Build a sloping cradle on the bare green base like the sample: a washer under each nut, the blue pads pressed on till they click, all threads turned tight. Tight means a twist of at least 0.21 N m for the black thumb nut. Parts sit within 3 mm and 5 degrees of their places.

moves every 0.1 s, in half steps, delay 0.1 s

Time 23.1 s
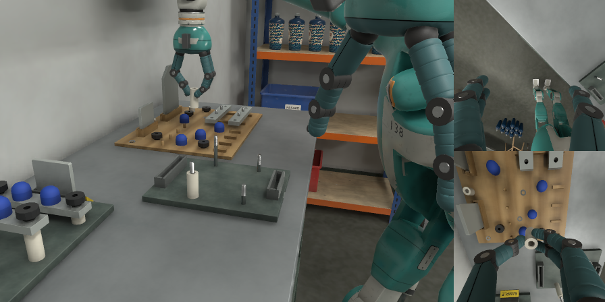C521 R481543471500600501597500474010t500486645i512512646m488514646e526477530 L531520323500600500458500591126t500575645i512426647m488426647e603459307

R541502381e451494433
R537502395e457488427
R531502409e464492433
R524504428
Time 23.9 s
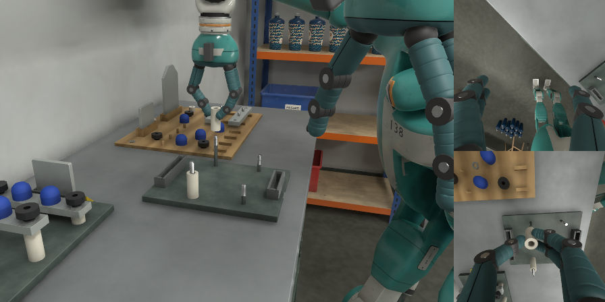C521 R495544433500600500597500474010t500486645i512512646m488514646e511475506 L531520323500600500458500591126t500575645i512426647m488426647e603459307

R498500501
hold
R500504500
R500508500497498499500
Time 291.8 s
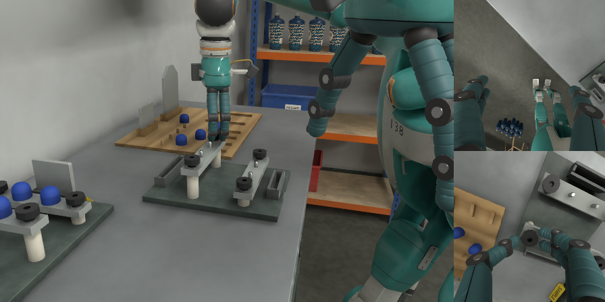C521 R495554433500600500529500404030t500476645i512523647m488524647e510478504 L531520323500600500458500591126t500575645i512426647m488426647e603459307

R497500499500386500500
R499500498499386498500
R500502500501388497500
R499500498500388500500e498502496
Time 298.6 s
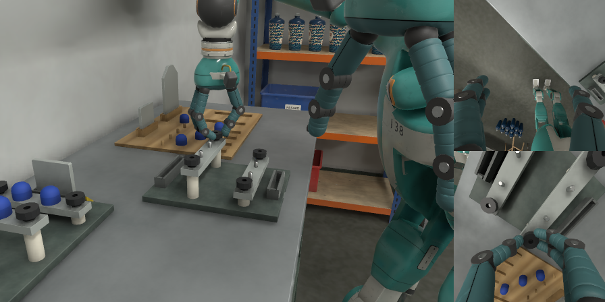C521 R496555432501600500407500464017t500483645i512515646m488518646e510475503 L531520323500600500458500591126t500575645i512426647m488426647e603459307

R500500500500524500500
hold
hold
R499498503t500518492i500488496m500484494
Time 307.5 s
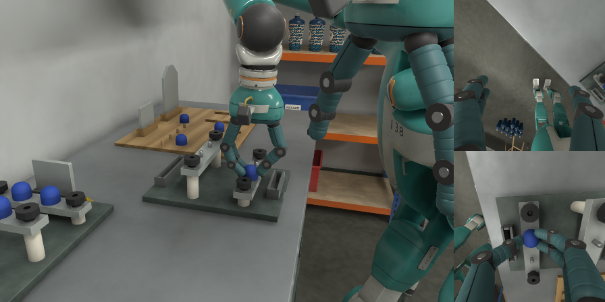C521 R512562403498600503403498526016t500484644i512516645m488518646e505477471 L531521323500600500458500591126t500575645i512426647m488426647e603459306

hold
hold
R497504499502498499500t500520491i500485494m500484494
R497502499t500508497i500494498m500493498
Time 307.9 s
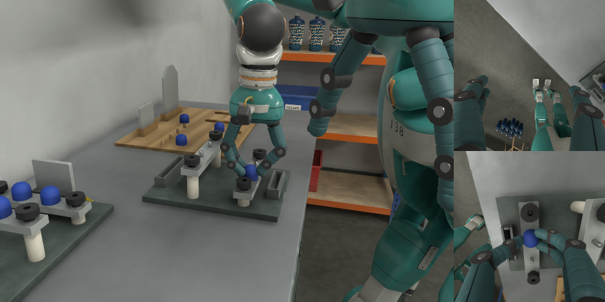C521 R512562403498600503403497526016t500484644i512516645m488518646e505477471 L531520323500600500458500591126t500575645i512426647m488426647e604459307

R497500499t500499500i500501500m500501500
R497494499t500498500i500502500m500502500
R499478498t500498500i500503500m500503500
R496460502t500497500i500504500m500504500
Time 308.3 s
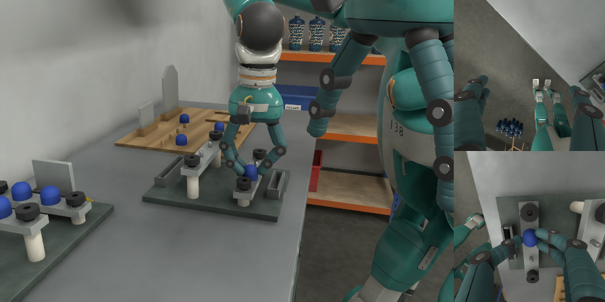C521 R512561403498600503403498525020t500481644i512518646m488519646e505477471 L531520323500600500458500591126t500575645i512426647m488426647e604459307

R489448519t500495500i500506500m500505500
R478444540499500498500t500494501i500505501
R460456567i500504501e511478575
R445470588499500498500t500497501m500502501
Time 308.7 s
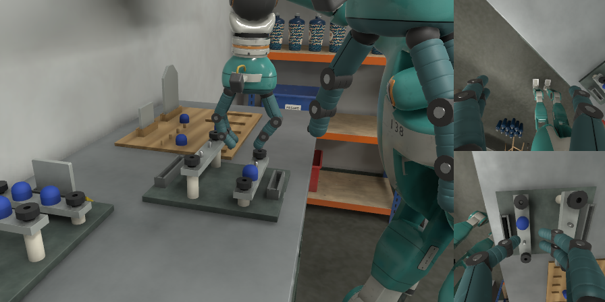C521 R508549409499600502403498525030t500476645i512523646m488524646e507472478 L531520323500600500458500591126t500575645i512426647m488426647e604459307

R440484599
R440496604i500501500
R436498605499500498500t500499500
R435500604i500501500e528506580
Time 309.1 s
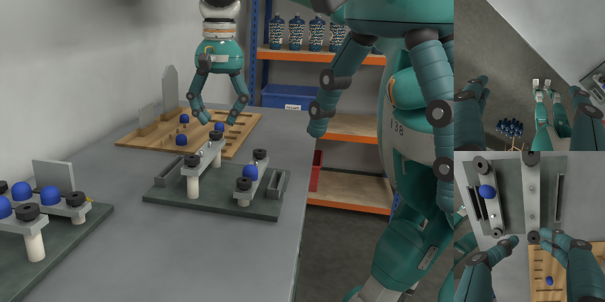C521 R495546431499600502403499525034t500474645i512525647m488526647e510472499 L531521323500600500458500591126t500575645i512426647m488426647e604459307

R438504604
R437508603500500500500
R442524598499500498500
R448538588
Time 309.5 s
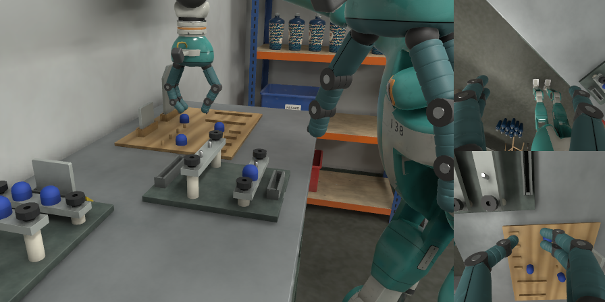C521 R481547454500600500403500525035t500474645i512525647m488526647e517474516 L531520323500600500458500591126t500575645i512426647m488426647e604459307

R461550566
R474556542
R487552522e495510498
R495538507
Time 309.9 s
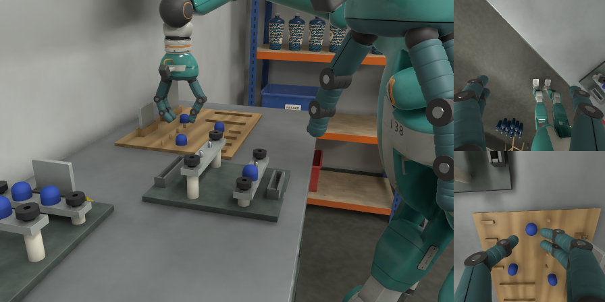C521 R473558467501600500403501525035t500474645i512525647m488526647e519479522 L531520323500600500458500591126t500575645i512426647m488426647e604459307

R498520501
hold
hold
hold
R503508501
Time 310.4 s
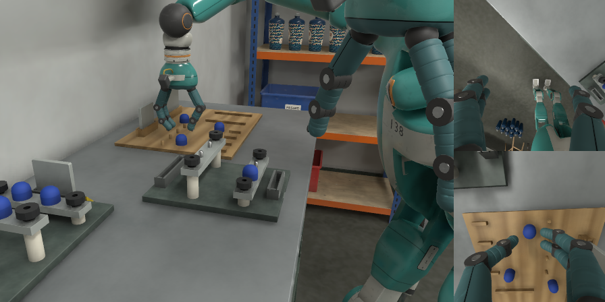C521 R473562467501600501403501525035t500474645i512525647m488526647e518480521 L531520323500600500458500591126t500575645i512426647m488426647e604459307

R505518502
R505528502
R503530501
R500524500
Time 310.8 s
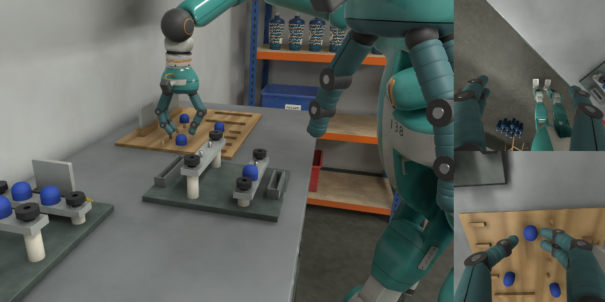C521 R473566468501600501403500525035t500474645i512525647m488526647e518481521 L531520323500600500458500591126t500575645i512426647m488426647e603459307

R500516500
R500510500
hold
hold
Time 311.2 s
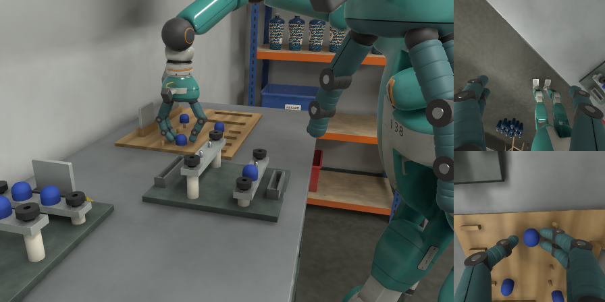C521 R473570468501600501403501525035t500474645i512525647m488526647e517482521 L531520323500600500458500591126t500575645i512426647m488426647e603459307

hold
Rt500508500i500492500m500491500
Rt500502500i500498500m500497500
Rt500511497i500491498m500491497
Rt500505500i500495500m500494500
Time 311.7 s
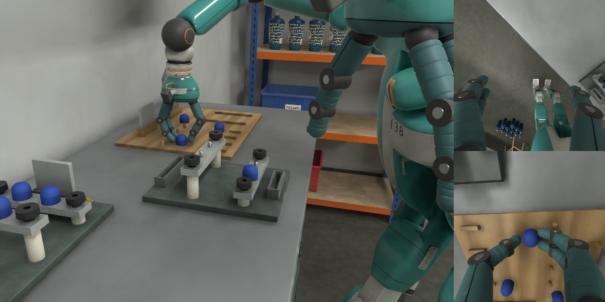C521 R473570468501600500403500525027t500478645i512521647m488521647e517482521 L531520323500600500458500591126t500575645i512426647m488426647e603459307

Rt500504500m500495500
Rt500500501i500500501m500500501
Rt500510496i500493497m500493497
Rt500520491i500485494m500485494
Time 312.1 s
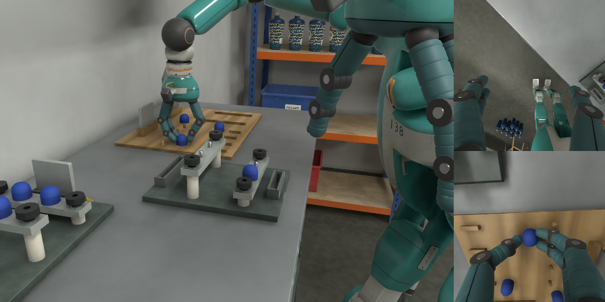C521 R473570467501600500403500525021t500480645i512518647m488518647e517482521 L531520323500600500458500591126t500575645i512426647m488426647e603459307

Rt500524488i500482492m500482492
hold
R500490500t500523489i500481493m500481492
R500472500
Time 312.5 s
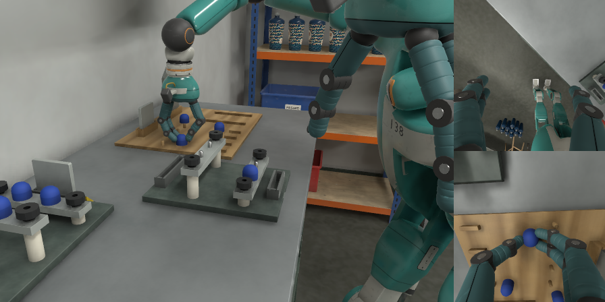C521 R473570468501600501403501525016t500483644i512517646m488517646e517482521 L531520323500600500458500591126t500575645i512426647m488426647e603459307

R502452495
R505436487 L500500500
R510430466498500501500
R516430438e490474476
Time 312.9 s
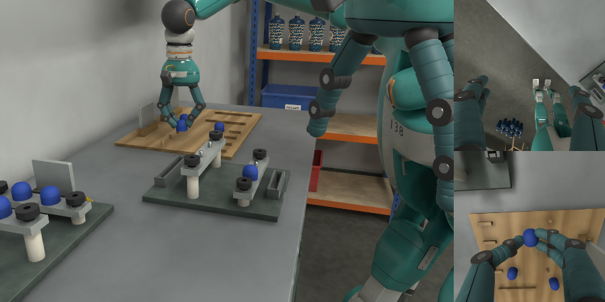C521 R474558465500600500403500525016t500483644i512517646m488517646e519480522 L531520323500600500458500591126t500575645i512426647m488426647e603459307

R523444415e480474454
R527464397e469484437
R530482389e466488427
R532494388500500500500e466492419
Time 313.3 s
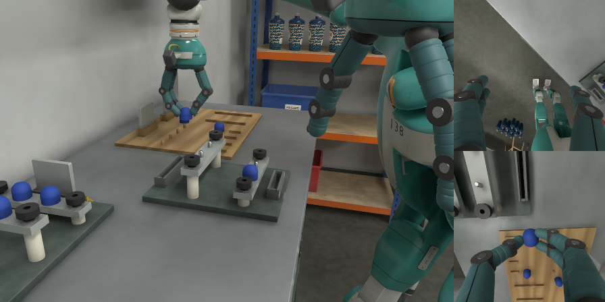C521 R479547446500600500403500525016t500483644i512517646m488517646e515475513 L531521323500600500458500591126t500575645i512426647m488426647e603459307

R531498391e472492416
R528500395
R524502405
R523506420
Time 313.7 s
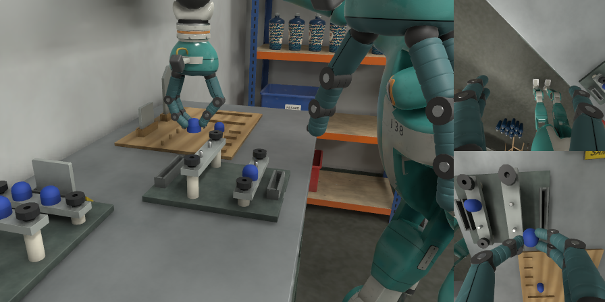C521 R486547422500600500403500525016t500483644i512517646m488517646e508473495 L531520323500600500458500591126t500575645i512426647m488426647e603458307

R517506440
R512506456
R507506474
hold
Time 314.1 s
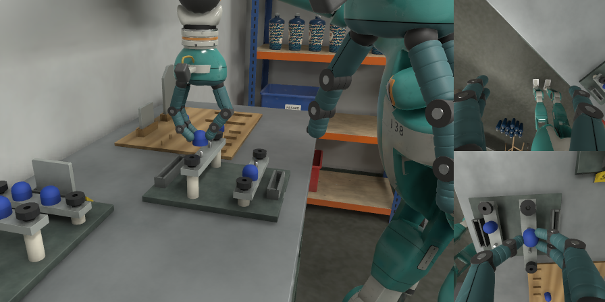C521 R490548409500600500403500525016t500483644i512517646m488517646e506474482 L531521323500600500458500591126t500575645i512426647m488426647e603459307

R499500498
hold
hold
R500504500502500504500
R500508500504500507500
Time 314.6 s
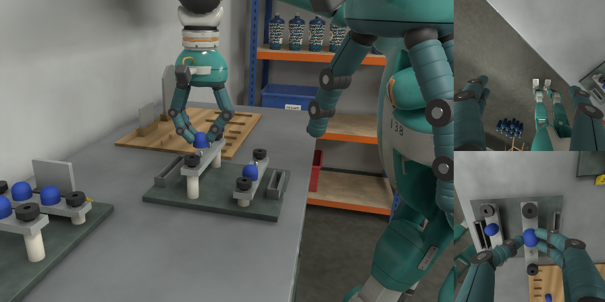C521 R490548409500600500403500525016t500483644i512517646m488517646e506475481 L531520323500600500458500591126t500575645i512426647m488426647e603459307

R500510500504500504500
R500510500
R500512500
R500510500501500502500
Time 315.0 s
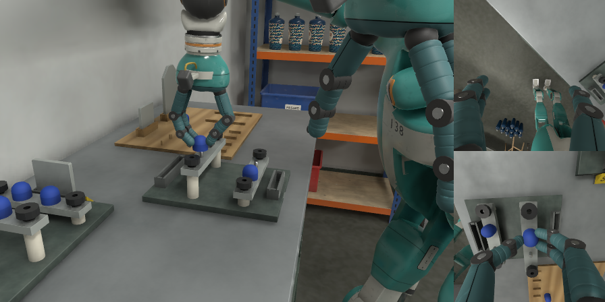C521 R490550409497600502403497525016t500483644i512517646m488517646e506475479 L531520323500600500458500591126t500575645i512426647m488426647e603459307

R500510500
R500510500
R500512500
R499510498
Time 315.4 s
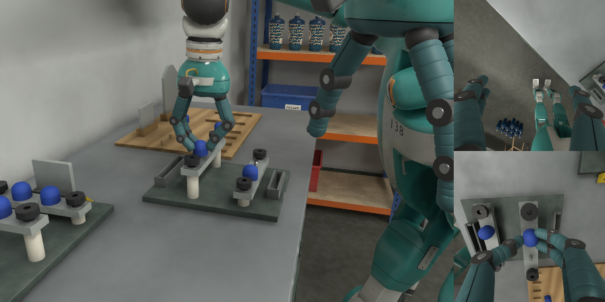C521 R490553409496600503403496525016t500483644i512517646m488517646e505476479 L531520323500600500458500591126t500575645i512426647m488426647e603459307

R497510499
R498512501
R498516501
R498520501
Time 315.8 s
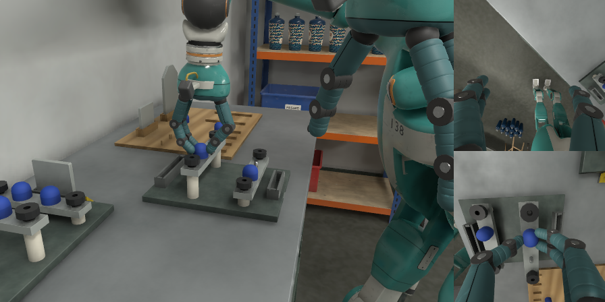C521 R490554409496600502403496525016t500484644i512517646m488517646e505477479 L531520323500600500458500591126t500575645i512426647m488426647e603459307

R498524501e498504492
R498528501
R498530501
R498534501
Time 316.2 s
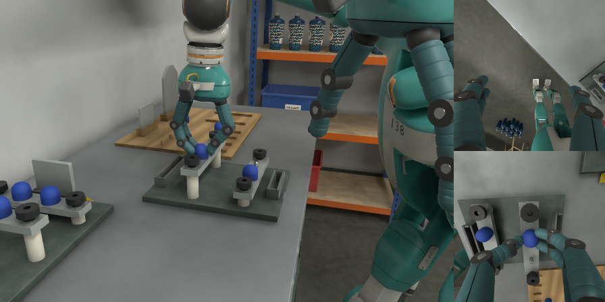C521 R490554409496600502403495525016t500484644i512517646m488517646e505476478 L531521323500600500458500591126t500575645i512426647m488426647e603459307

R497538499
R495502498500500500500 L495502498
R496502500501500497500
hold
